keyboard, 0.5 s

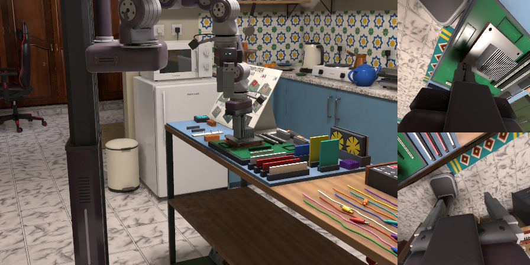R 72 216 1389, 0 100 0, 13 0 -99, 94. L 138 424 1719, 1 100 0, 70 -1 72, 8. Base. Camera 512, 0 24 97, 100 1 0

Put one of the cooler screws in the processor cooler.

L> a1 f6 w1 x7
